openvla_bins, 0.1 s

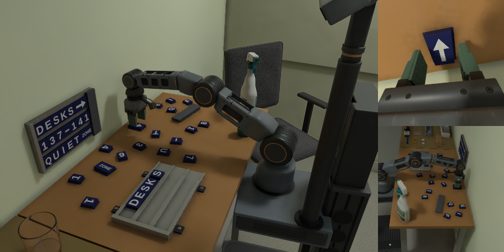R -227 -29 1369, 0 87 49, -44 44 -78, 54. Base. Camera 690, 0 -87 -49

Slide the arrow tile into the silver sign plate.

128 128 128 128 128 128 146 128 128 128
